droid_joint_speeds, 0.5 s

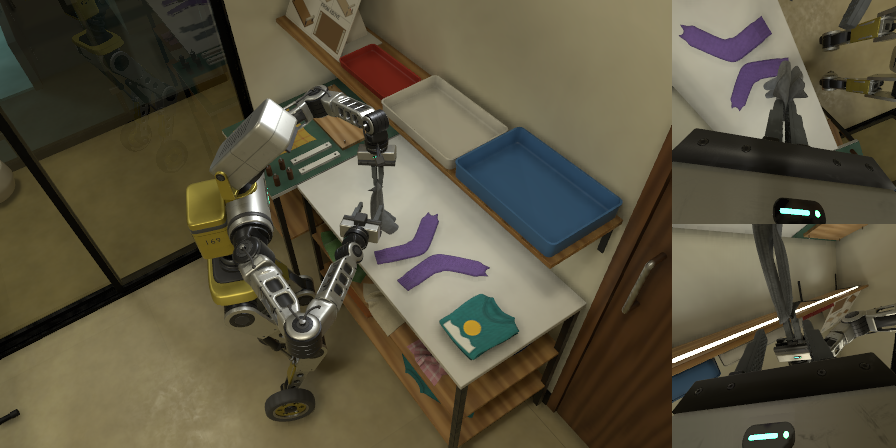R joints 110 74 -118 136 -136 0 -137, 400 -85 1094, 48 86 -17, -88 48 0, 50. L joints 103 18 -81 82 -73 98 -43, 449 19 1091, -5 -14 -99, -94 35 0, 5. Torso joints 400. Base. Camera 217 -1180 2331, 4 65 -76, 98 -19 -11

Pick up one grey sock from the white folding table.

[0.00, 0.00, 0.00, 0.00, 0.00, 0.00, 0.00, 0.54, 0.03, -0.28, 0.04, -0.10, 0.05, 0.01, -0.05, 1.00, 0.000, 0.000, 0.000, 0.000]
